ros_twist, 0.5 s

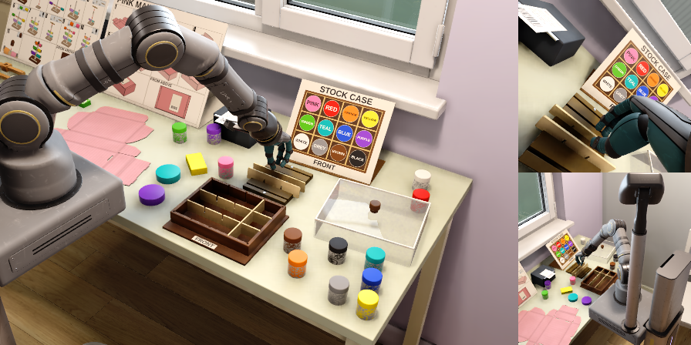R 563 -183 70, -1 0 -100, 100 -5 -1, 10, tips 13 28 104, 18 51 105, 4 51 105. Base. Camera -404 -874 894, 64 50 -58, 62 -78 2

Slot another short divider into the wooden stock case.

twist: {linear: {x: 0.018, y: 0.004, z: -0.026}, angular: {x: 0.00, y: 0.00, z: 0.15}}
gripper: {position: 0.011}
thumb: {thumb_x: 0.000, thumb_y: 0.000, thumb_z: 0.000}
index: {index_x: 0.000, index_y: 0.000, index_z: 0.000}
middle: {middle_x: 0.000, middle_y: 0.000, middle_z: 0.000}
cmd_vel: {linear: {x: 0.000, y: 0.000}, angular: {z: 0.000}}
